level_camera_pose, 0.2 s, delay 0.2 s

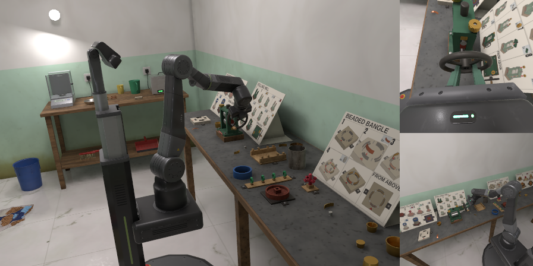R 163 533 1798, -5 70 72, 94 -21 26, 27. Base. Camera 688, -2 32 95, 100 8 0
R541633699495570572594479526027 B500500500

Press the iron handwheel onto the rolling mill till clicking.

R540635703495568573595480526000
